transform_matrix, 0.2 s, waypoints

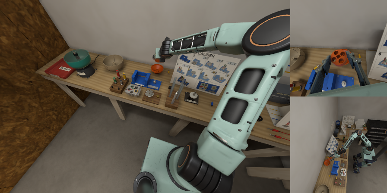R 684 274 220, 70 26 -66, 34 -94 0, 58. Base. Camera -12 158 678, 54 18 -82, 32 -95 0
matrix: 0.624 0.345 0.701 0.684 0.226 -0.939 0.261 0.274 0.748 -0.004 -0.664 0.220; gripper: 0.058
base: 0.000 0.000 0.000

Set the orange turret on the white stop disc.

matrix: 0.649 0.253 0.717 0.662 0.167 -0.967 0.190 0.224 0.742 -0.004 -0.670 0.219; gripper: 0.048
